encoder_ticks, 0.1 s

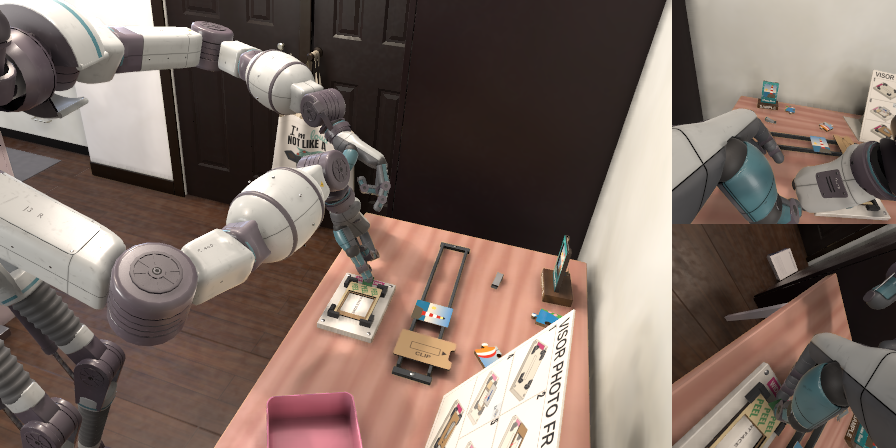R joints 92 8 -81 85 42 -77 -25, 767 164 39, 51 -46 -73, 12 87 -47, 0, tips 21 47 153, 25 67 155, 9 54 93. L joints 81 73 -67 110 79 -32 56, 722 286 144, 6 -66 -74, -99 -11 2, 37, tips 21 -19 153, 21 -98 154, 9 -54 92. Torso joints 473. Base. Camera 878 -798 776, -16 83 -54, 97 22 4
3090,2144,1129,3019,2528,1171,1765,0,21,47,153,25,67,155,9,54,93,2969,2882,1280,3297,2946,1688,2686,37,21,-19,153,21,-98,154,9,-54,92,473,0,0,2048

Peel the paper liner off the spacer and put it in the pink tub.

3089,2143,1129,3016,2528,1173,1764,0,22,58,149,26,58,151,9,53,89,2969,2882,1280,3296,2947,1688,2686,37,21,-19,153,21,-98,155,9,-55,92,473,0,0,2048
